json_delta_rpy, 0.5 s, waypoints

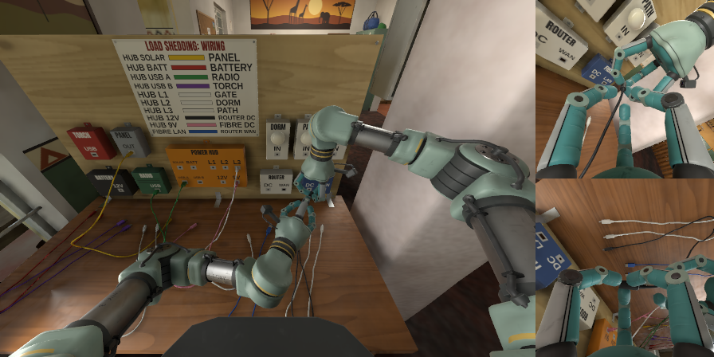R 549 -145 220, 2 0 -100, -63 77 -1, 11, tips 0 -13 131, 10 6 131, -13 7 132. L 495 -110 233, 89 -45 2, -10 -15 98, 24, tips 0 20 147, 18 -11 147, -17 -10 147. Base. Head 0 36. Camera 114 -1 609, 81 0 -59, 0 -100 0

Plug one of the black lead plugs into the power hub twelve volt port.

{"right": {"position": {"x": -0.4, "y": -0.6, "z": 0.5}, "grip": 0.00, "thumb": {"thumb_x": 0.0, "thumb_y": 2.7, "thumb_z": -2.3}, "index": {"index_x": -4.1, "index_y": 1.8, "index_z": -1.4}, "middle": {"middle_x": 10.0, "middle_y": -7.0, "middle_z": -8.0}}, "left": {"position": {"x": 26.0, "y": -14.0, "z": -6.0}, "rotation": {"roll": -0.8, "pitch": -1.0, "yaw": -2.9}, "grip": 0.04, "thumb": {"thumb_x": 0.0, "thumb_y": -9.9, "thumb_z": -3.7}, "index": {"index_x": -11.4, "index_y": 7.1, "index_z": -5.1}, "middle": {"middle_x": 12.1, "middle_y": 7.0, "middle_z": -5.5}}, "base": {"forward": 0.0, "left": -0.8, "turn_left": 0.0}, "head": {"pan": 0.7, "tilt": 0.0}}
